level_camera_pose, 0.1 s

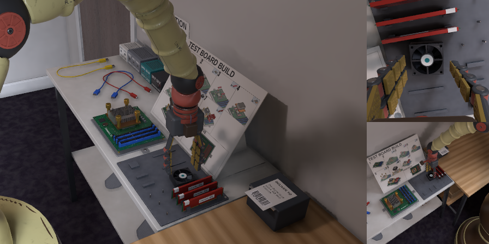R 32 767 944, 0 100 0, -92 0 -39, 71. Camera 830, 2 55 83, 100 -4 0
R508692486500600500408500461071

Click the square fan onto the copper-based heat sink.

R509693485500600500408500460071
